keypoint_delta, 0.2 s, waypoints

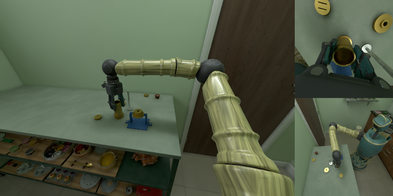R -190 332 526, 0 100 1, 62 0 78, 49. Base. Head -19 28. Camera 422, 0 47 88, 100 0 0

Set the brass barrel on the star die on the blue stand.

R500498500506499507494499492 B500500500 E500500
